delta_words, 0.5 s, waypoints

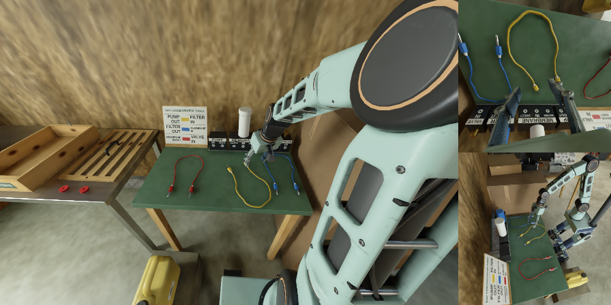R 119 476 501, -10 95 31, -95 0 -32, 70. Base. Head 3 41. Camera 615, 0 65 76, 100 0 0

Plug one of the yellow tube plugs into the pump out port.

R left 90 down 52 away 40 tipaway 1 ccw 2 tipleft 1 close 39 B500500500 E499500
